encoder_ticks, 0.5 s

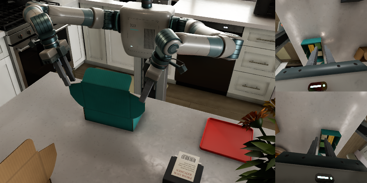R joints 111 36 -96 81 -62 86 -41, 672 -167 213, 0 31 -95, -100 4 2, 28. L joints 103 35 -83 78 -69 94 -43, 681 170 212, -2 -31 -95, 100 -1 -2, 28. Torso joints 676. Base. Camera 1457 385 808, -78 -24 -58, -30 95 1
3308,2454,955,2974,1344,3022,1580,28,3221,2442,1102,2939,1263,3113,1560,28,676,0,0,2048

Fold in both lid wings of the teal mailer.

3281,2447,948,2982,1328,2992,1584,0,3202,2437,1081,2943,1259,3082,1561,0,676,0,0,2048
